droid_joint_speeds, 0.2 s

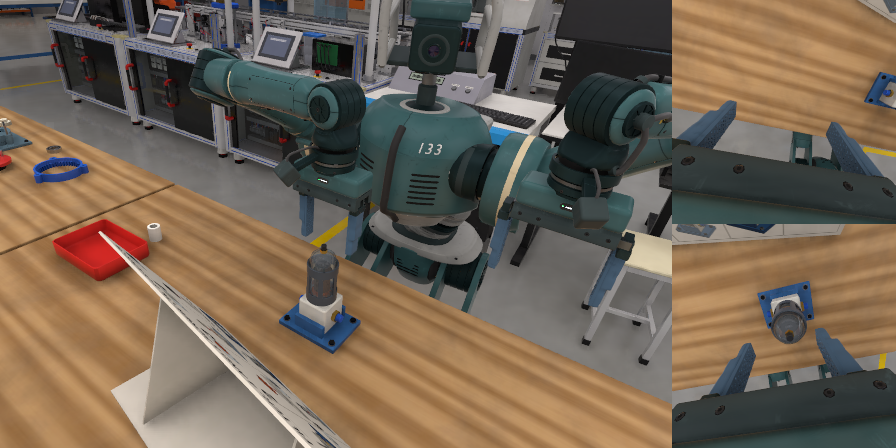R joints 119 13 -91 94 -62 93 -99, 379 17 193, 0 0 -100, 0 -100 0, 74. L joints -7 126 30 110 131 -94 34, 347 319 244, 0 0 -100, 0 -100 0, 110. Torso joints 254. Base. Camera 852 328 560, -72 -46 -52, -56 82 6

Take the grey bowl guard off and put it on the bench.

[-0.21, 0.13, -0.13, 0.35, -0.26, -0.27, 0.09, 0.33, 0.00, 0.00, 0.00, 0.00, 0.00, 0.00, 0.00, 0.00, 0.000, 0.000, 0.000, 0.00]
